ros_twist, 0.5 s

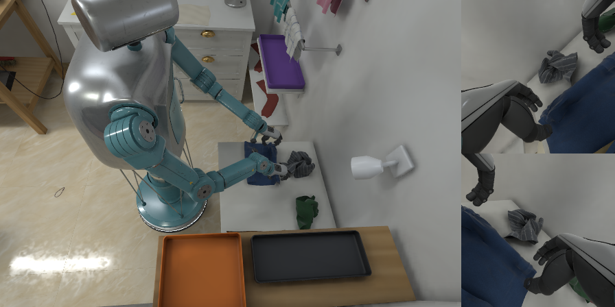R 569 -129 48, 10 0 -100, 100 0 10, 40, tips 15 19 124, 21 74 125, 4 74 126. L 570 62 48, 10 0 -99, -99 0 -10, 40, tips 15 -19 124, 21 -74 125, 4 -74 125. Base. Camera 239 -595 1079, 10 50 -86, 99 -7 8

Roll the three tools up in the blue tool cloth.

right_twist: {linear: {x: 0.019, y: 0.001, z: -0.035}, angular: {x: 0.00, y: 0.00, z: 0.00}}
right_gripper: {position: 0.040}
right_thumb: {thumb_x: 0.000, thumb_y: 0.000, thumb_z: 0.000}
right_index: {index_x: 0.000, index_y: 0.000, index_z: 0.000}
right_middle: {middle_x: 0.000, middle_y: 0.000, middle_z: 0.000}
left_twist: {linear: {x: 0.018, y: -0.002, z: -0.034}, angular: {x: 0.00, y: 0.00, z: 0.00}}
left_gripper: {position: 0.040}
left_thumb: {thumb_x: 0.000, thumb_y: 0.000, thumb_z: 0.000}
left_index: {index_x: 0.000, index_y: 0.000, index_z: 0.000}
left_middle: {middle_x: 0.000, middle_y: 0.000, middle_z: 0.000}
cmd_vel: {linear: {x: 0.000, y: 0.000}, angular: {z: 0.000}}
